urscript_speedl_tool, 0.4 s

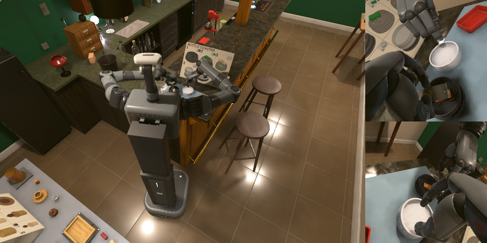R 65 1042 1197, -2 100 0, -100 -2 8, 16, tips 17 24 123, 26 69 125, 6 44 75, -13 40 67. L -88 1053 1220, 4 100 2, -90 4 -44, 3, tips 17 -30 108, 25 -56 109, 6 -44 66, -13 -41 59. Base. Camera 1131, 0 78 62, 100 0 0

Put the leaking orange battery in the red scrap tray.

speedl(in_tool([-0.014, 0.192, 0.033, 0.01, 0.01, -0.02]), a=5) # right
rq_move(211) # right
set_thumb([0.000, 0.000, 0.000]) # right
set_index([0.000, 0.000, 0.000]) # right
set_middle([0.000, 0.000, 0.000]) # right
set_ring([0.000, 0.000, 0.000]) # right
speedl(in_tool([-0.099, 0.182, 0.004, 0.00, 0.01, 0.03]), a=5) # left
rq_move(254) # left
set_thumb([0.000, 0.000, 0.000]) # left
set_index([0.000, 0.000, 0.000]) # left
set_middle([0.000, -0.003, -0.004]) # left
set_ring([0.000, -0.002, -0.004]) # left
set_base([0.000, 0.000, 0.000])
